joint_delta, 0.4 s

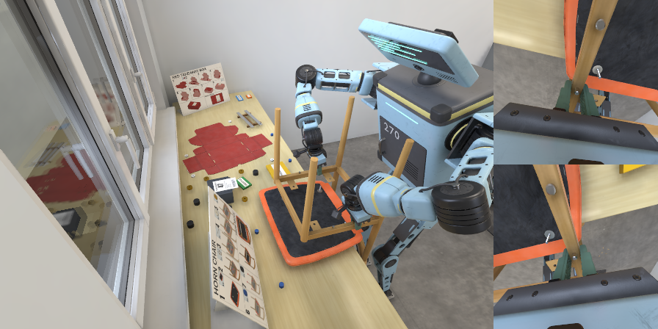R joints 115 34 -123 115 96 -64 76, 349 -154 113, -23 0 -97, 0 -100 0, 18. L joints 116 37 -125 117 96 -63 74, 349 176 113, -22 0 -97, 0 -100 0, 18. Torso joints 471. Base. Camera 854 724 945, -14 -77 -62, -97 23 -6

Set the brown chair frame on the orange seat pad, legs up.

R487483517435528483450482 L489495513442525486447482
